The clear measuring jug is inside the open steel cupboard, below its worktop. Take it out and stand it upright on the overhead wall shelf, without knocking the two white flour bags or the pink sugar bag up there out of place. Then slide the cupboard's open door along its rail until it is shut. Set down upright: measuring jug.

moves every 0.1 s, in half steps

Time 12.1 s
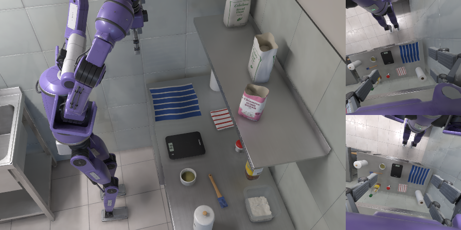C550 R458721532500600500480500598128e424701467 L457721592500600500480500598128e388701616

hold
R502508496 L503506495497498500500
R507520489500504500500 L505516485493496501500e512510516
R516538476501508502500 L512534468486492502500e521524534
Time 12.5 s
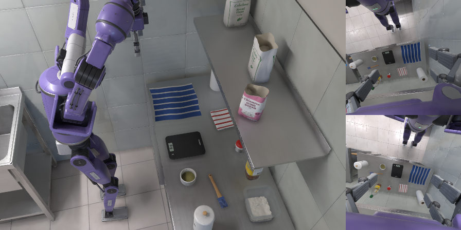C550 R459724530500600500482500598128e425701465 L458723590500600496478504597128e389702618

R526560462503510503500 L522552452479488503500e533534545
R532578451503512503500 L526566441473484505500e530538548
R533580446504514502500 L526568433469484503500e523536546
R531584444504514502500e523550428 L527572430469482503500e524536543
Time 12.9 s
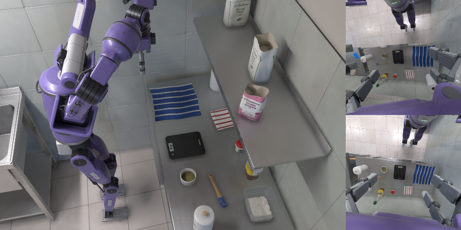C550 R466741520498600503492497600128e427708452 L464738577499597476466522592128e395709627

R530584446504514502500 L525572431466482503500e517532535
R534586447503514503500 L528576431466482503500e516530531
R534582447503514503500 L529572430466482503500e512526526
R534584447503516503500 L528572431467482505500e517526523
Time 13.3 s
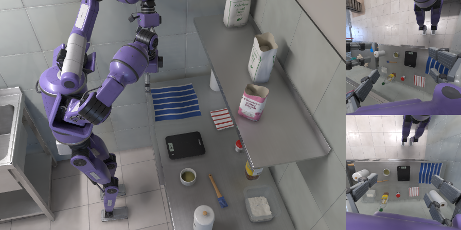C550 R473760508497600505503495600128e430718438 L470754561501589454454541578128e399715634

R531586447504516502500 L528574431469482503500e515526521
R530586446504514502500 L528574431467482502500e523528520
R531586444503514503500 L528574431466480503500e527532519
R534582447503514500500 L529570433466480503500e529530515
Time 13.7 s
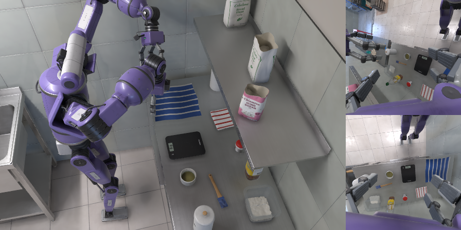C550 R480779496496600509514492599128e430728427 L476770546506575434442557559128e404721637

R534588447501514502500e505532478 L531578434467482505500e542536512
R534582447504514502500e494540466 L529572433469482503500
R532580449504514502500e494542466 L528570431467482502500
R531590444503514503500e499542472 L528580431469480503500
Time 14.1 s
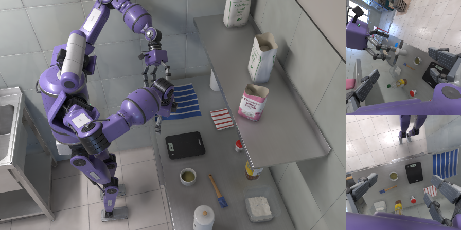C550 R487798484494599512525490596128e430738419 L482786531514558420434566536128e414730639

R533586446503514500500e496538474 L532574433469480503500
R531586453504516499500e495536475 L531572434467482502500
R528590462509516498500e493540474 L528574434467482502500
R523594475515516493500 L528576434469480503500
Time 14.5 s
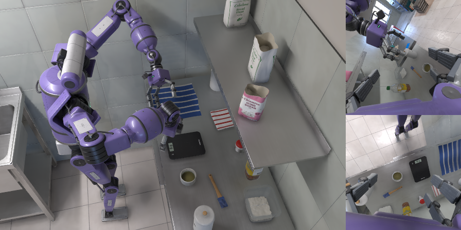C550 R494818475497598518536485592128e429746414 L488802516525538411429570510128e429749640

R518600487521518487500 L529576433467480505500
R517600498525520484500 L524576442467480502500
R515602503527520482500 L516582460469480500500
R515602505527520482500 L503588482470478499500
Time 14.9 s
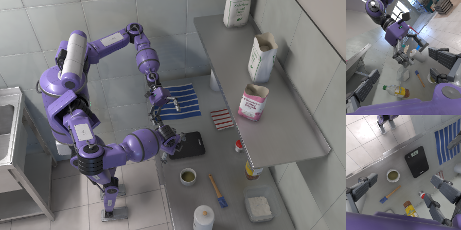C550 R497841474511593535546464581128e425755408 L493819505538518409428568484128e441785639

R514602507527520482500 L493594504473474499500
R508598506528520484500 L486596517473472499500
R500592506527520485500 L481594521475472498500
R481586506524524488500e498532489 L477590528476474500500
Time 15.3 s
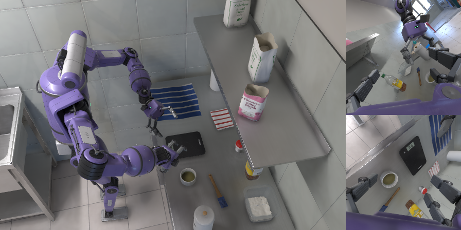C550 R498862475528583549553444564128e425761406 L490839509555501417434562457128e428830639

R457580508523528493500e490532485 L473584539479474503500e363658478
R437574509521528497500 L466578553481472508500
R427562513521530497500 L460560564484472512500
R417570513520530502500 L453566572485474516500
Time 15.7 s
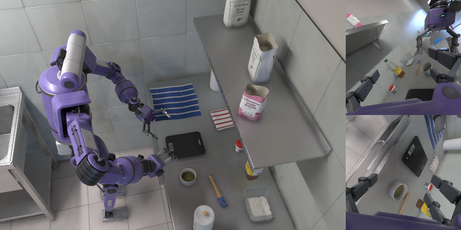C550 R484878477541573554563434541128e424767404 L482855521571496430441551437128e398857636

R423566511518528503500 L456554575485474516500
R424564510518528503500 L456554572486474515500
R421564510520528502500e516566497 L456554572486474515500
R420566508520530502500e516582497 L453554574485474516500
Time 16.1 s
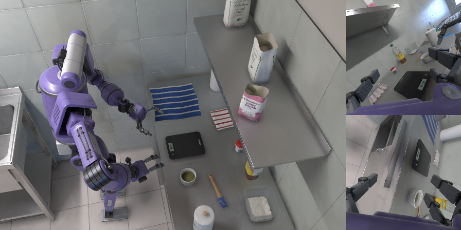C550 R467893479552566554571431516128e428777404 L472867538584498445450537422128e366866633

R417568508520530502500e514594498 L453552574485474516500
R421566510518528503500e511602504 L454556576486474517500
R428560509517528501500e507600508 L456554577487474516500
R440550507514522501500e502588511 L454554576486474515500
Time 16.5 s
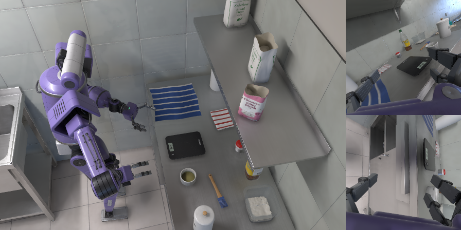C550 R450907482563559551572431491128e430799404 L462878555592505462462522410128e336867623

R457536502510514502500 L453556574485472516500
R477520501504508502500 L453556574485472516500
R493506501 L456552575486474515500
R498502501500500500500 L456554575487474516500
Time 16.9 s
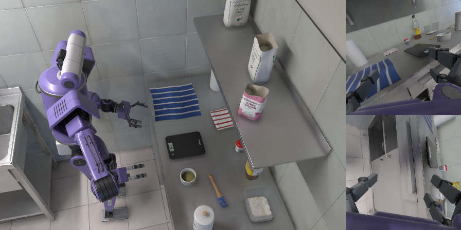C550 R446910482565558549572432485128e430808406 L451890572597513480478508403128e313864602

L459550569487474516500
L467540557489480512500
L479526539494486508500
L489516520495492504500
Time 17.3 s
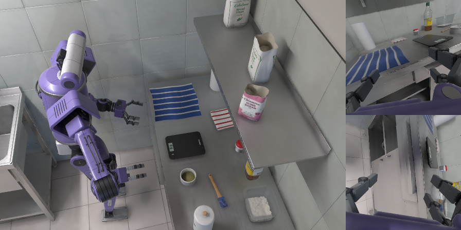C550 R446910482565558549572432485128e430808406 L445898583598520491491500400128e305860593

L497508508498496501500
hold
L500498500
hold
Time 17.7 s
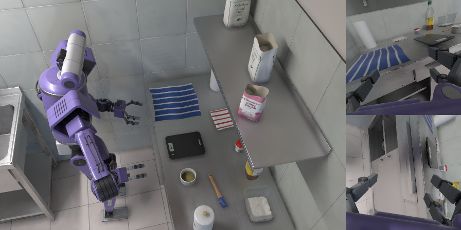C550 R446910482565558549572432485128e430808406 L445898584598520492492500400128e304860591

R500502500 L500502500
R499508498500500503500e496508495 L499508498498500501500e501500502
R496518498e493516492 L496518498500500503500e502502493
R494526500e496528493 L496526498e502506477
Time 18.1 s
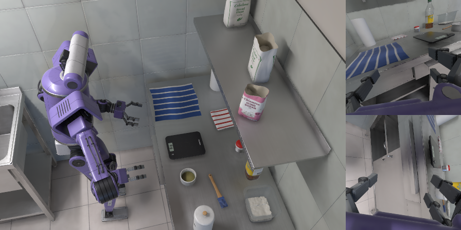C550 R445913482564559549573433485128e429810405 L444902584597522492492500400128e304860590

R497528500500500500500e499532496 L500528500500500500500e506512464
R496538498e502540496 L499540498e508518457
R502540499e502546496 L500542500e511522451
R500548500e503554497 L497550500500500500500e512526450
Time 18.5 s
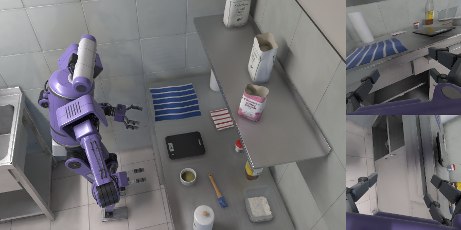C550 R444923481563560549574434485128e429819404 L443911583597523492492499400128e306864582

R501544502e503550497 L500542500e512528458
R500538500e505544496 L503536500e509528474
R502534499e506540498 L503532500e507528484
R501536502e506540498 L500536500e506530482
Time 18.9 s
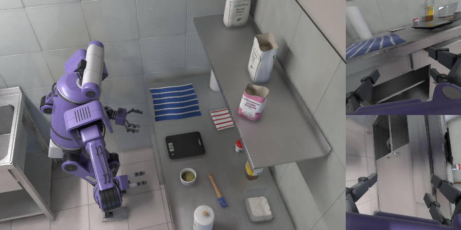C550 R444932481564559549573434485128e430829403 L443920583597523492492499400128e308870575

R501540502e503544497 L500540500e509532479
R500538500e503542497 L503538500e507534484
R502538499e503542497 L503536500e507534486
R503540500e502544499 L501540502e507534486
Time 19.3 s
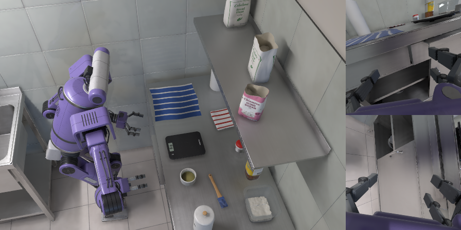C550 R445941481564559549573434485128e431838403 L444929583597523492492500400128e309877572

R501538502e502542499 L500538500e505534488
R500540500e500544497 L500540500e505536490
R500538500e500542497 L500538500e503536492
R502540499e500544500 L503538500e505538490
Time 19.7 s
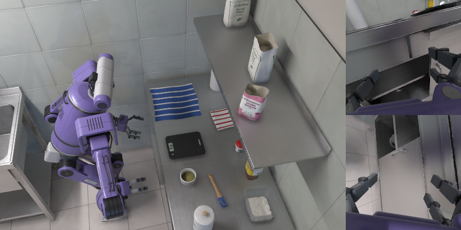C550 R445949482564559549573434485128e431848402 L444937583597522492492499400128e310885570

R503542500e500546500 L503542500e508538491
R501540502e499544498 L501540502500500497500e506536492
R500542500e497544500 L500542500e505536490
R502544499502500499500e497546500 L500544500e507536489
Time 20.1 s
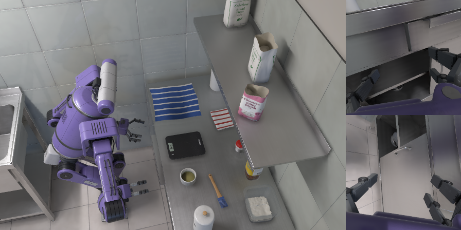C550 R445959482564559549573433485128e431857402 L444947583597521492492500400128e312894568

R500540500e497544500 L500540500e505534490
R501540502e497542500 L500540500e505534493
R501538502e499540498 L501538502e505534493
R500538500e499540498 L503540500e506534492
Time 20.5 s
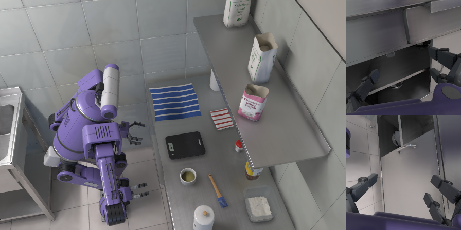C550 R445967482564558550573433485128e431866402 L444956584597521492492500400128e313901566

R500538500e497538500 L502538499e505532493
R502538499e497540500 L500538500e505532493
R500542500e497542500 L500542500e506534492
R500540500e497542500 L500542500e506534492
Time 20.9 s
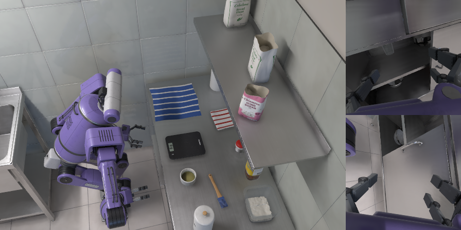C550 R445976482564558550573433485128e430875402 L444965583597521492492500400128e315909564

R500540500e497540500 L500540500e505534493
R502540499499500498500e497542500 L501540502e506534495
R502540499e494542500 L501540502e508534493
R501540502e494542500 L500540500e508534491
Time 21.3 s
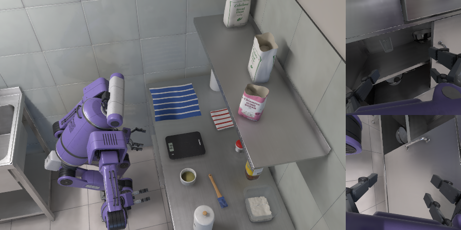C550 R446985482565558549572433485128e429884402 L444973584597521492492500400128e316917563

R501540502e496542498 L500540500e506534492
R500536500e499538498 L502536499e503532495
R500528500e500530497 L502528499e502528496
R500520500e495522497 L500520500e503518495
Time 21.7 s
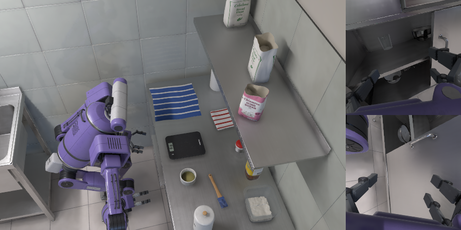C550 R446992482565558549572433485128e429892401 L445981584597521492492500400128e317924562

R500512500e490512498 L500512500e503510495
R500506500e490506498 Le503504497
L500502500502500499500
hold
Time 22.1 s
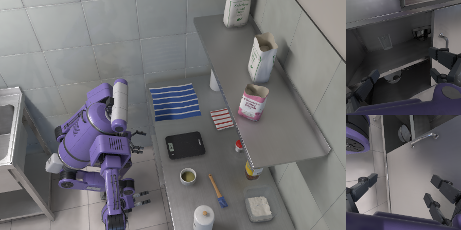C550 R446993482565558549572433485128e427893401 L445981584598521492492500400128e318925560

hold
L514504507500498500497
L530506514499498498489
L552508524
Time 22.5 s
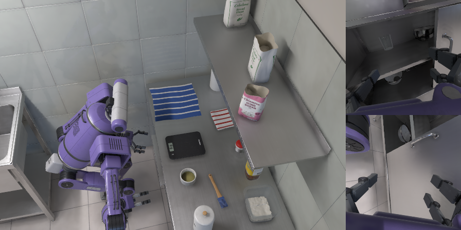C550 R446993482565558549572433485128e427893401 L449982586598520493493500400128e319928562

L570510535499498498480
L584512539500496497500
L590514541500496497482
L592514542500498497500e559564584
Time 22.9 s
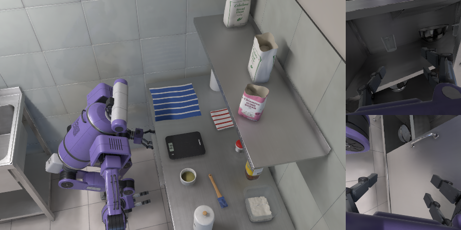C550 R446993482565558549572433485128e427893401 L468984594598517494494500400098e329942577

L590514544500498497488e565558582
L592514542500496497500e571552574
L593512541500496497487e577546565
L592512540500496497500e579542556
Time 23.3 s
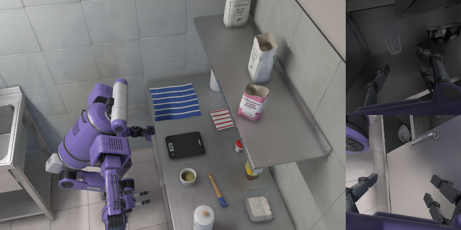C550 R446993482565558549572433485128e427893401 L489987604599514496496500400078e345955592

L592512537499496496485e583538545
L594512533499496496500e588534532
L597510530500496497483e592532518
L597510530500496497500e594528509
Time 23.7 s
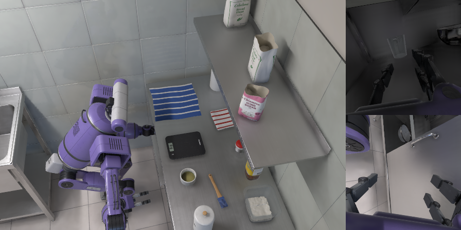C550 R446993482565558549572433485128e427893401 L510989611599510499499500400054e365963598

L596510529500496497484e597524499
L589510524500496497500e593518491
L579508522500496497493e584512491
L557506517500496497500e562506492
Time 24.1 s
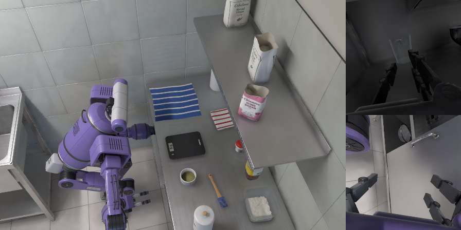C550 R446993482565558549572433485128e427893401 L529990617600507502502500400039e386967596

L533506508e537502494
L513504502
hold
L500500500
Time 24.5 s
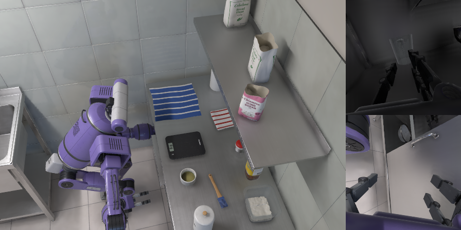C550 R446993482565558549572433485128e427893401 L532991617600507502502500400039e391967595

hold
L502500499
L510502502
L524504503
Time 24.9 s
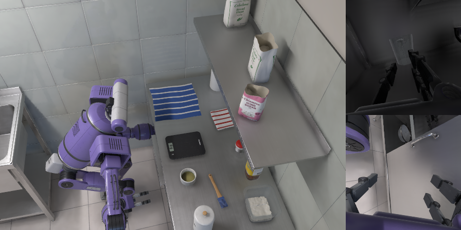C550 R446993482565558549572433485128e427893401 L534991617600507502502500400039e392967595

L542504506
L556506507
L563506506
L562506505
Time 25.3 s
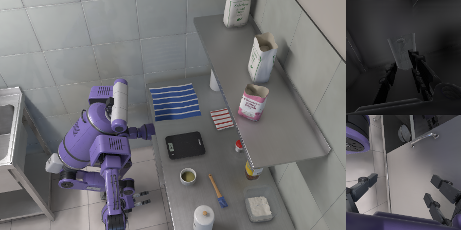C550 R446993482565558549572433485128e427893401 L546992619600507502502500400039e404967595

L557504501
L548504501
L534502500
L520502502
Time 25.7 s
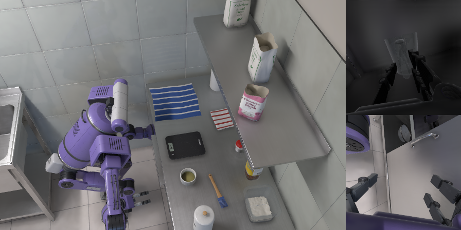C550 R446993482565558549572433485128e427893401 L556993619600507502502500400039e416965594

L508502501
hold
hold
L500500500500500500461
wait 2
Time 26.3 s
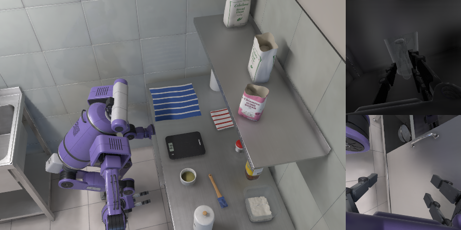C550 R446993482565558549572433485128e427893401 L556993619600507502502500400039e417965594

hold
hold
hold
hold
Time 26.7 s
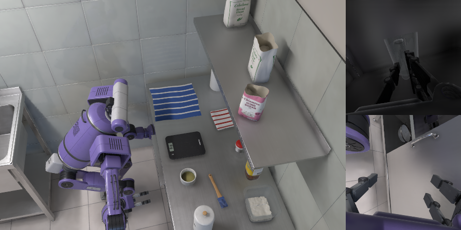C550 R446993482565558549572433485128e427893401 L556993619600507502502500400021e417965594

hold
hold
hold
L496494498
L490488498
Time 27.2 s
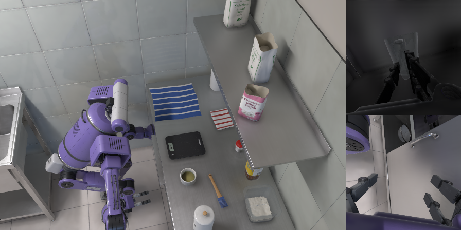C550 R446993482565558549572433485128e427893401 L556992619600508503503500400021e417965595

L473482497502502499500
L454478492502504499500
L433480486500510497500
L418486484500514497500
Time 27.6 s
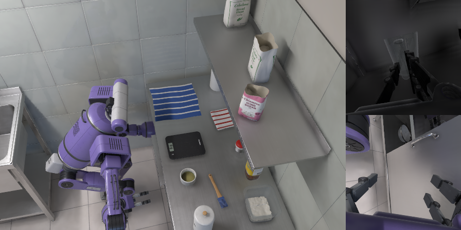C550 R446993482565558549572433485128e427893401 L544989617600508498498500400021e404966602

L406494486500514497500
L402496487500516497500
L400496485499516498500
L400496485499516498500
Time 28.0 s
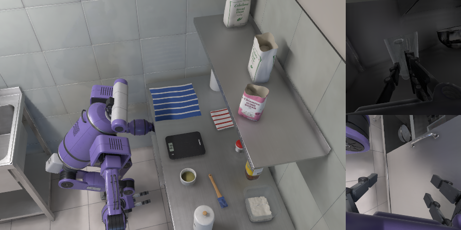C550 R446993482565558549572433485128e427893401 L522988613599508487487500401021e383965607

L400498485500516497500
L399498487500516497500
L399498487500516497500
L399498487500516497500
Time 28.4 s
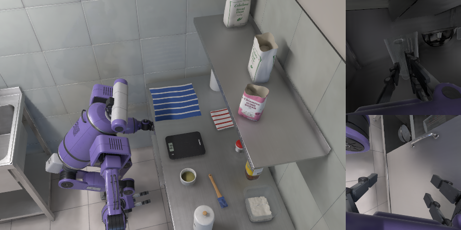C550 R446993482565558549572433485128e427893401 L500988610596508475474500403021e364961606

L399498487499516498500
L399498487499516498500
L399498487500516497500
L400498485500516497500
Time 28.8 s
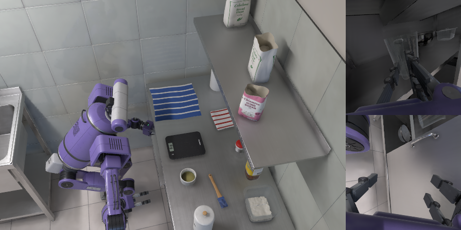C550 R446993482565558549572433485128e427893401 L477988606593508463463500407021e347954604

L399498487500514497500
L399498487500514497500
L398498485499516498500
L399498487499516498500
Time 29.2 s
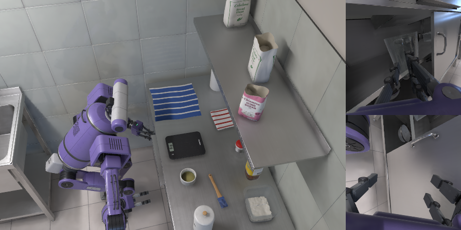C550 R446993482565558549572433485128e427893401 L455988603588508453452499412021e334945602

L399498487500514497500
L399496487500514497500
L398496485499512498500
L400496485499512498500
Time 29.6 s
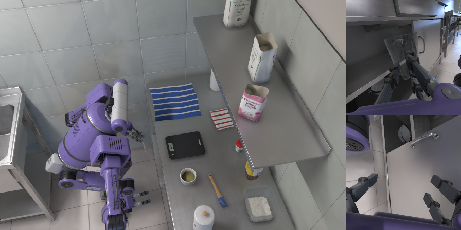C550 R446993482565558549572433485128e427893401 L433987599583507444444500417021e323936599

L406496486502510499500
L416496488502510499500
L437498491499508498500
L461498494
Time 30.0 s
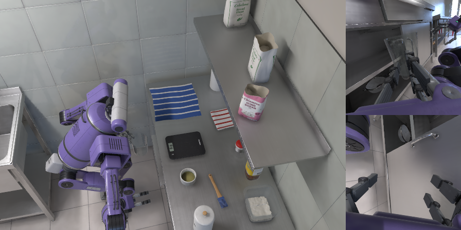C550 R446993482565558549572433485128e427893401 L416986597579508439439500421021e316927597

L482500497
hold
hold
hold
L500498500
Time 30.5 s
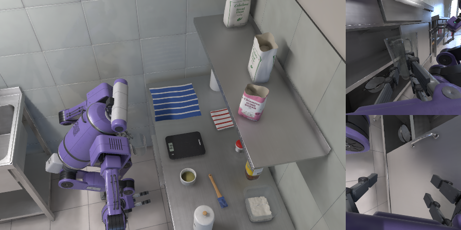C550 R446993482565558549572433485128e427893401 L415986597579508439439500421021e315926596

R500496500 L500494500
R502488499502500499500e485488497 L501486502499500498500e500492500
R502478499e478478495 L501478502e500484500
R499472498e478470495 L500472500e499478498
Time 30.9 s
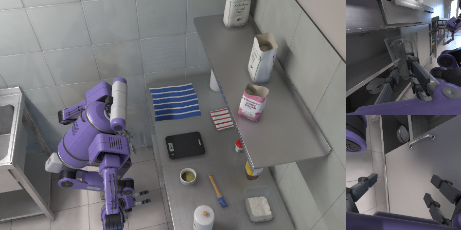C550 R446990482565558550572432485128e425890400 L415983597579507439439500421021e315924596

R498464501e480464496 L500466500499500498500e497472497
R501456502e482458497 L502456499e496466498
R500450500e483452496 L500450500e493460498
R500452500e486452496 L500450500e493460498
